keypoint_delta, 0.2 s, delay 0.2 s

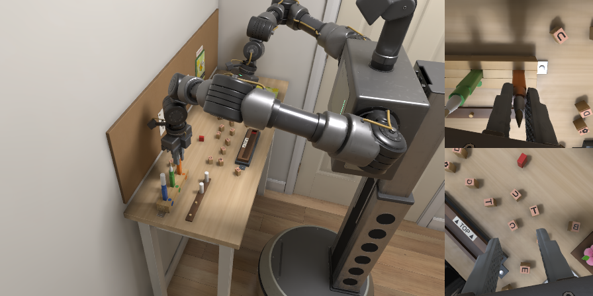R 76 770 1157, -29 93 -24, -64 0 77, 40. L -127 818 859, 0 100 0, 49 0 87, 15. Base. Camera 923, 2 66 75, 100 -3 0

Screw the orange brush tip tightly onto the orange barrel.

R500500500 L499500499504500473498500529 B500500500
